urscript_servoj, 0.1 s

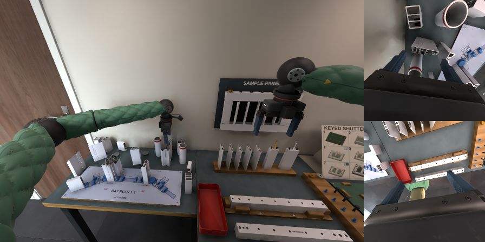R joints 111 64 -91 125 -73 99 -118, 595 -302 374, 0 0 -100, 0 -100 0, 110. L joints 87 37 -88 93 87 -89 -35, 842 145 158, 0 0 -100, -100 2 0, 89. Torso joints 609. Base. Camera 154 5 638, 89 6 -46, 7 -100 0
servoj([1.9420, 1.1256, -1.5928, 2.1771, -1.2665, 1.7327, -2.0677]) # right
rq_move(0) # right
servoj([1.5175, 0.6504, -1.5427, 1.6296, 1.5219, -1.5620, -0.6117]) # left
rq_move(50) # left
set_torso([0.609])
set_base([0.000, 0.000, 0.0000])

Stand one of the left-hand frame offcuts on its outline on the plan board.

servoj([1.9415, 1.1252, -1.5931, 2.1761, -1.2666, 1.7326, -2.0682]) # right
servoj([1.5048, 0.6502, -1.5459, 1.6285, 1.5109, -1.5517, -0.6121]) # left
set_base([0.000, 0.000, 0.0001])
